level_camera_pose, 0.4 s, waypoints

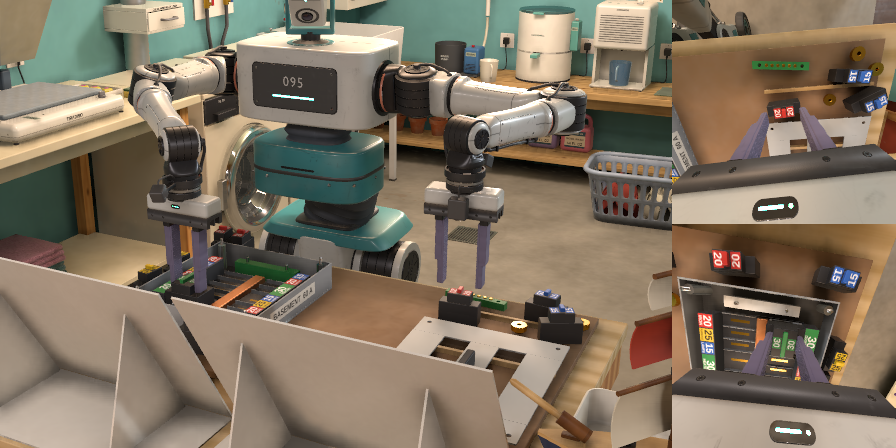R -271 674 1558, 0 100 -1, -89 0 46, 41. L 217 651 1520, 0 100 0, 92 0 -40, 58. Base. Camera 749, 0 34 94, 100 1 0
R432668639500600499411500546041 L554663630500600500592500460058 B500500500

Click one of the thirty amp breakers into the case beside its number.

R432667639500600500411500546031 L554669630
